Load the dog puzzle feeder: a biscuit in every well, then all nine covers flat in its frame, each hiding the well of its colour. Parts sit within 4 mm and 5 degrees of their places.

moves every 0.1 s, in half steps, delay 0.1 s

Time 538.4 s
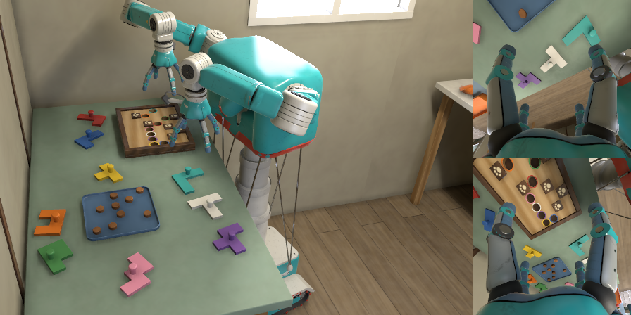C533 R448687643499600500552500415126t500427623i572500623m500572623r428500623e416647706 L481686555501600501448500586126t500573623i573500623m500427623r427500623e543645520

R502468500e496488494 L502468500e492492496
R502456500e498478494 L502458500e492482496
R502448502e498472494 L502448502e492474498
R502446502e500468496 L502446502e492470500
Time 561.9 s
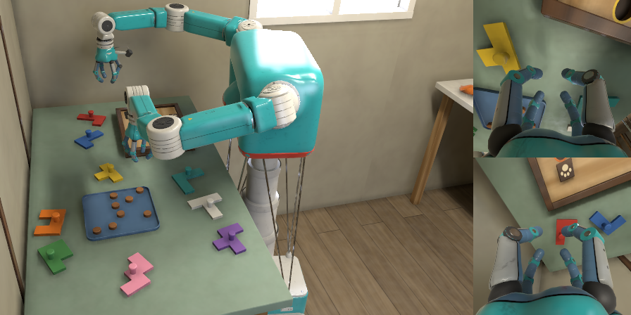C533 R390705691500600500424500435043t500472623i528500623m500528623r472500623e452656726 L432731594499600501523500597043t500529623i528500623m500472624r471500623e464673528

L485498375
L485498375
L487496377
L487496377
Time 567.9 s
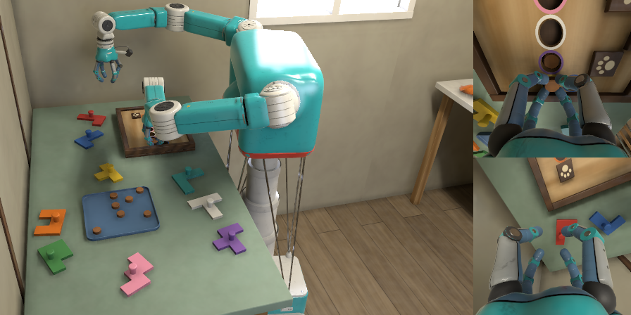C533 R390705691500600500424500435043t500472623i528500623m500528623r472500623e453656726 L441739631500600500548500588018t500516622i516500622m500484623r484500622e461678562

R502496500500512500500 L500498498500498500500t500499500i499500500m500501500r501500500
R502496500500510500500 Lt500502500i501500500m500499500r499500500
L502496498500500500500t500503500i502500500m500497500r497500500
L502492498t500503499i503500499m500496499r496500499
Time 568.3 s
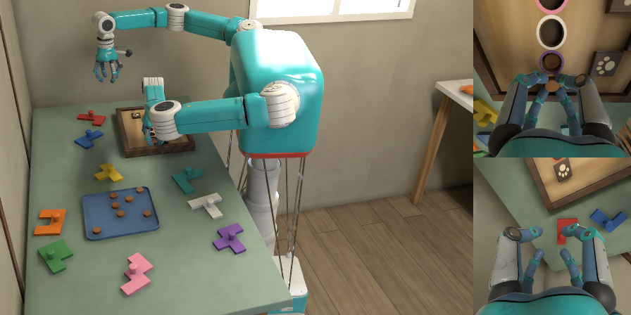C533 R390704691500600500421500439043t500472623i528500623m500528623r472500623e453656726 L441739631500600500547500588020t500517623i518500623m500483623r483500623e461677562

L502484496t500508500i508500500m500491500r491500500
L498470488t500509500i510500500m500487500r487500500
L495460472i508500501m500490501r490500501
L487464437m500495501r495500501
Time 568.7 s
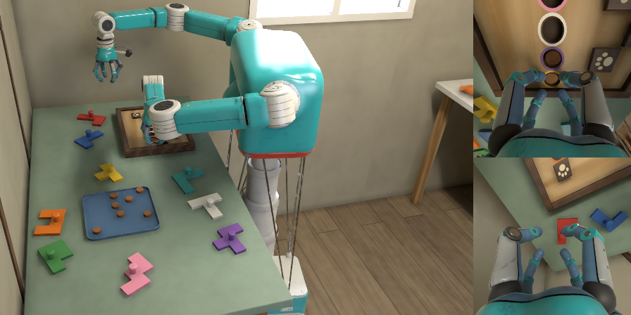C533 R390705691500600500421500439043t500472623i528500623m500528623r472500623e453656726 L441736630500600500548500588036t500525623i524500623m500476623r476500622e460676561

L478476407t500502500
L473488387
L473494381m500501500r501500500
R502498500 L473496379
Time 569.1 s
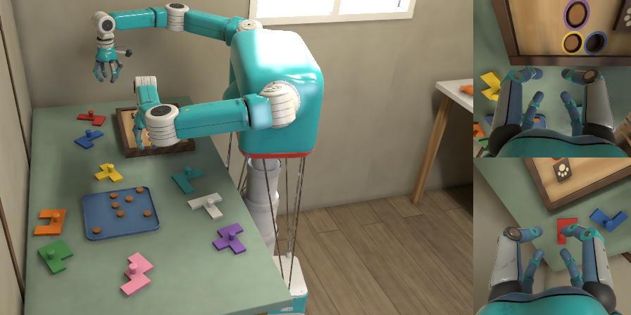C533 R390704691500600500421500439043t500472623i528500623m500528623r472500623e453656726 L436731612500600501548500588044t500529623i528500623m500471623r471500623e460672544

L471496379498498498500
L471498379
L471498379
L473498379
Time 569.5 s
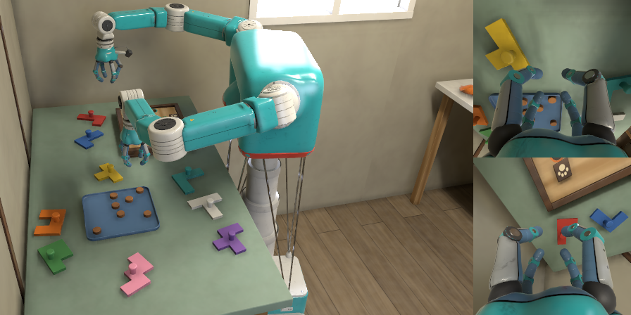C533 R390705691500600500421500439043t500472623i528500623m500528623r472500623e452656726 L429731586500600500547500588044t500529623i528500623m500471623r471500623e465671523

L471496379
L471496379
L471496379500498500500
L473498379
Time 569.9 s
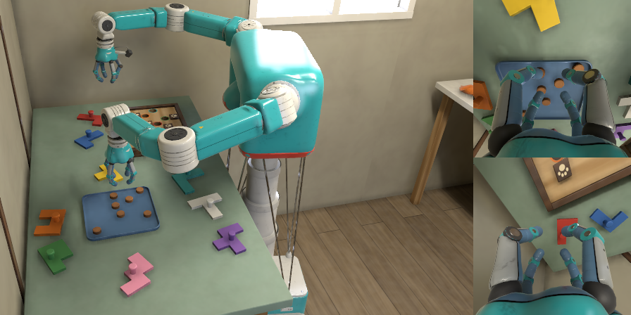C533 R390705691500600500421500439043t500472623i528500623m500528623r472500623e452656726 L423731559500600500547500588044t500529623i528500623m500471623r471500623e473668509

L473498379
L473498381
L473504387
L478518409
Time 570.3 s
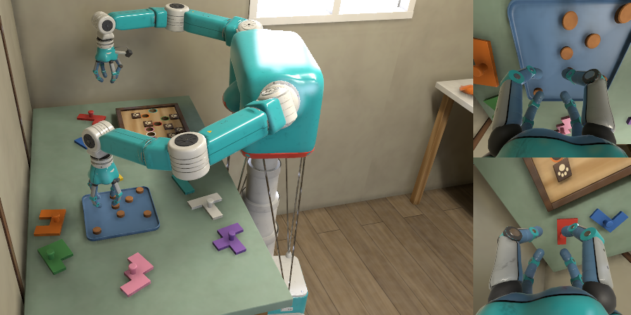C533 R390705691500600500421500439043t500472623i528500623m500528623r472500623e452656726 L417731533501600501546499589044t500529623i528500623m500471623r471500623e480667500

L485534433
L493542466498500500500
L500538490
L502522500
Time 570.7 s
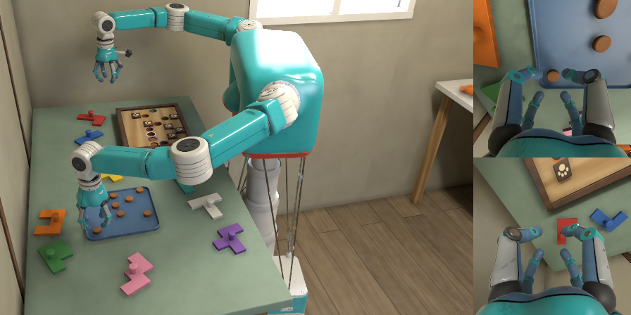C533 R390705691500600500421500439043t500472623i528500623m500528623r472500623e452656726 L413738518501600501546499589044t500529623i528500623m500471623r471500623e481670500

hold
hold
hold
hold
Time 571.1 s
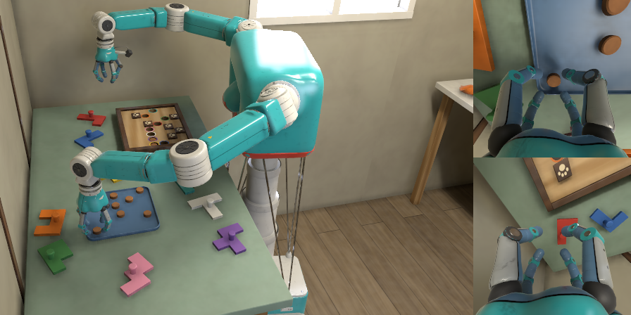C533 R390705691500600500421500439043t500472623i528500623m500528623r472500623e452656726 L413741518501600500546499589044t500529623i528500623m500471623r471500623e481672500

L504498504t500497500i496500500m500504500r504500500
L508498506t500497499i494500498m500506498r506500498
L508502506t500489496i483500493m500518493r517500493
L508506506t500499500i497500499m500504499r503500499
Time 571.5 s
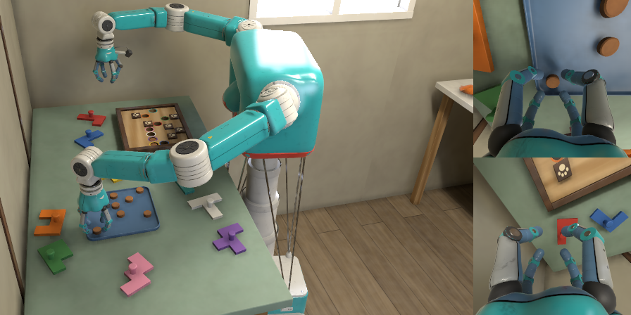C533 R390705691500600500421500439043t500472623i528500623m500528623r472500623e452656726 L413741519500600500546500589039t500527623i526500623m500474623r474500623e481672500

L506508506t500492498i488500496m500512496r511500496
L502508502t500503503i507500504m500492504r493500504
L502506500t500503502
L504506500i509500503m500487505
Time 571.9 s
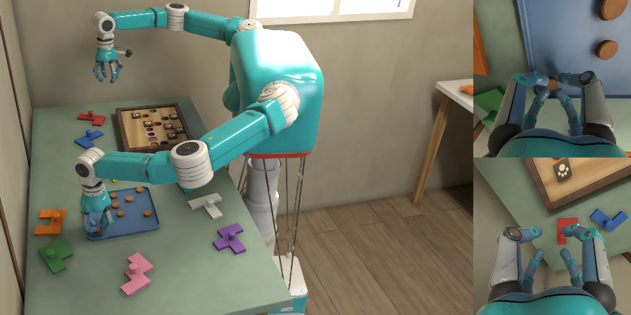C533 R390705691500600500421500439043t500472623i528500623m500528623r472500623e452656726 L414743520500600500546500589021t500520621i516500620m500485619r484500620e481672500

Lm500486505
Lm500486505
Lm500495502
Lm500502499
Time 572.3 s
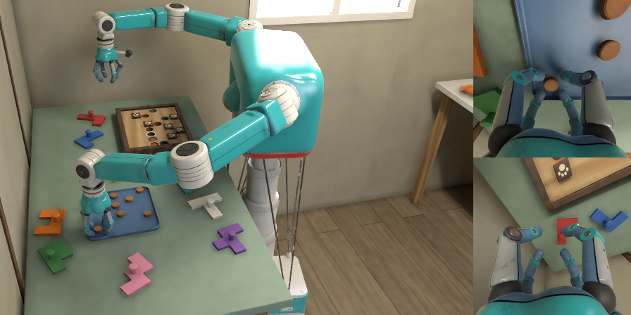C533 R390705691500600500421500439043t500472623i528500623m500528623r472500623e452656726 L414744520501600500546500589039t500525623i524500623m500472624r476500623e481673500

L502496500m500504499
hold
L502498502
L504496508
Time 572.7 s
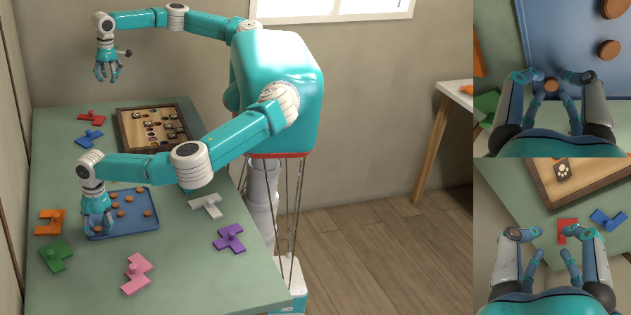C533 R390705691500600500421500439043t500472623i528500623m500528623r472500623e452656726 L414744520501600500546500589037t500525623i525500623m500474624r476500623e481673500

L506496508
hold
hold
hold
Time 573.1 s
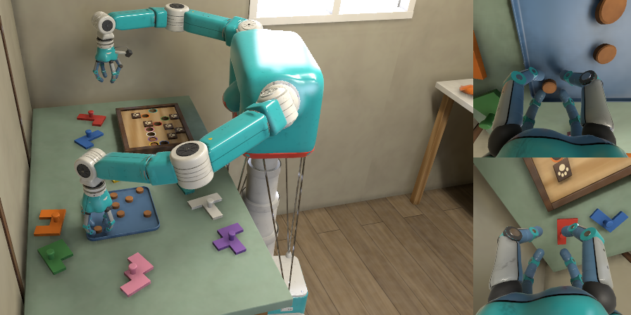C533 R390705691500600500421500439043t500472623i528500623m500528623r472500623e452656726 L415744521500600500546500589037t500525623i525500623m500475624r476500623e481673500

Lt500491500i492500500m500509500r505500500
Lt500489500i490500500m500511500
Lt500494500i495500500m500507499r505500500
Lt500496500i495500500m500506499r506500500
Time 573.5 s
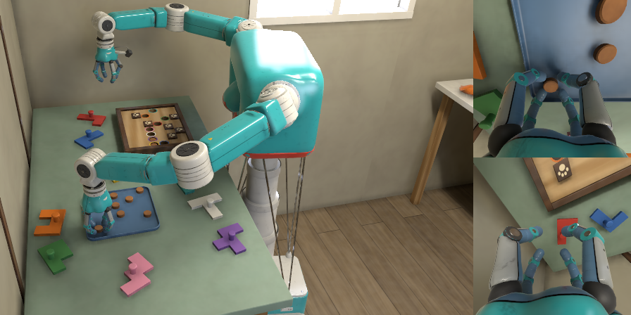C533 R390705691500600500421500439043t500472623i528500623m500528623r472500623e452656726 L415744521501600500546500589024t500518623i520500623m500480624r479500623e481673500

Lt500500499i499500500m500502499r505500500
Lt500496498i495500498m500507497r504500498
Lt500490495i488500494m500514493r510500494
Lt500489495i486500493m500516492r512500493
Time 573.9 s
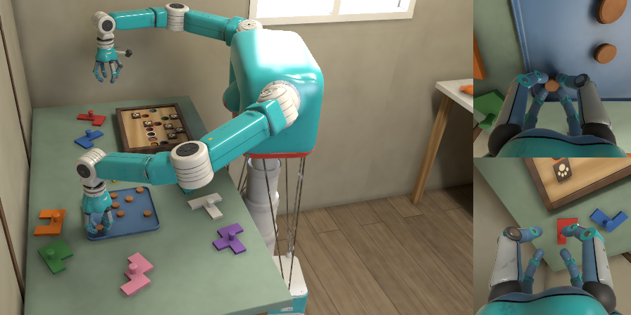C533 R390705691500600500421500439043t500472623i528500623m500528623r472500623e452656726 L415744521501600500546500589021t500517623i517500624m500482624r483500624e481673500

L500486500
L502468500
L504450508
L507440520
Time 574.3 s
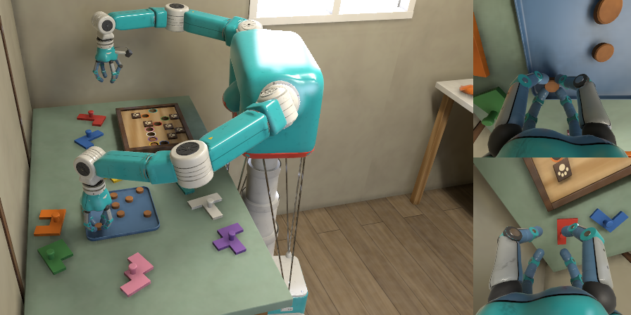C533 R390705691500600500421500439043t500472623i528500623m500528623r472500623e452656726 L414742521501600500546500589019t500515623i516500623m500483623r484500622e482672500

L514446547
L527466581
L536484608500500500500
L539494620
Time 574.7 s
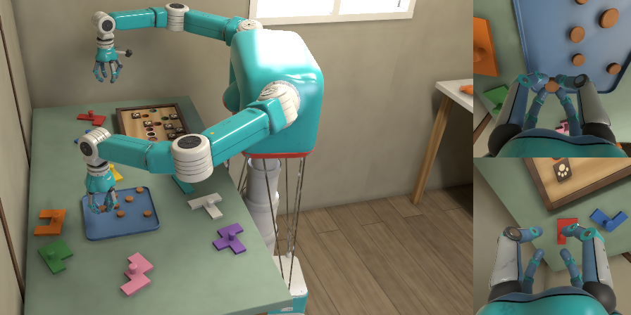C533 R390705691500600500421500439043t500472623i528500623m500528623r472500623e452656726 L417732531500600500546500589019t500515623i516500623m500483623r484500622e481667499

L539496624
L539496624
L539498624
L541498624502502500500
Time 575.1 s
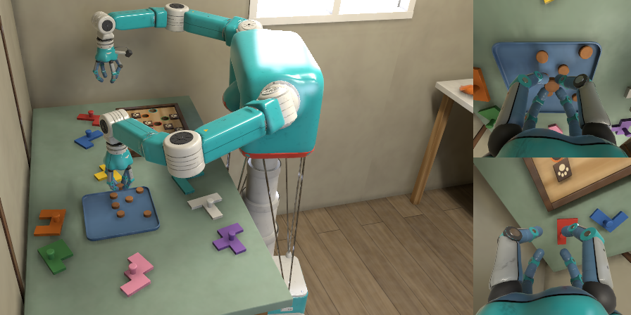C533 R390705691500600500421500439043t500472623i528500623m500528623r472500623e452656726 L425731557500600500546500589019t500515623i516500623m500483623r484500622e476668506

L541498624
L541498624
L539496624
L539496624
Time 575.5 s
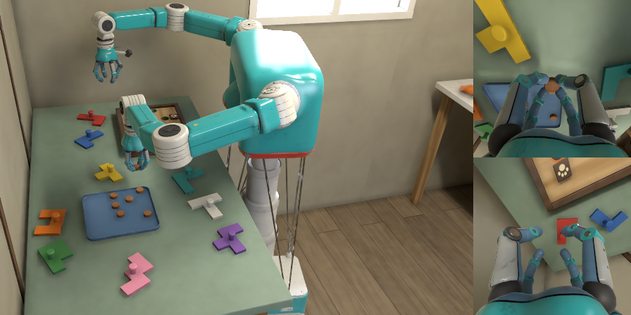C533 R390705691500600500421500439043t500472623i528500623m500528623r472500623e452656726 L434731584500600500547500588019t500515623i516500623m500483623r484500622e467671520

L539498624
L541498624500502502500
L539498622
L537498618
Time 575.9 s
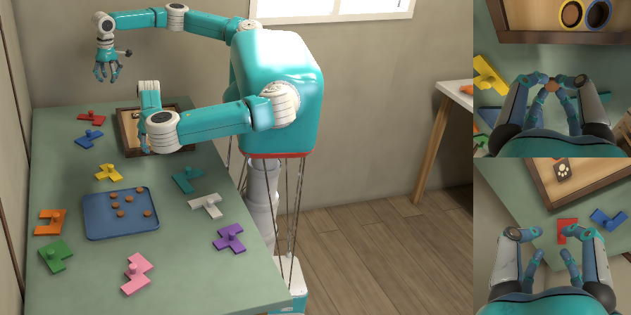C533 R390705691500600500421500439043t500472623i528500623m500528623r472500623e452656726 L442731610500600500547500588019t500515623i516500623m500483623r484500622e460673541

L532506599i486500493r510500495
L525518571
L514526539
L507528514
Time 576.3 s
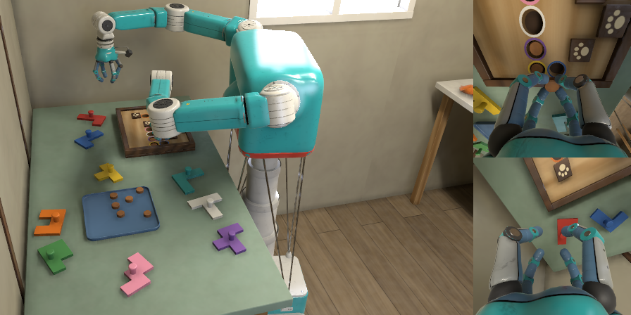C533 R390705691500600500421500439043t500472623i528500623m500528623r472500623e452656726 L449733632500600499548500588019t500515623i516500623m500483623r483500622e460675561

L504524502
L502516500
L500508500
hold
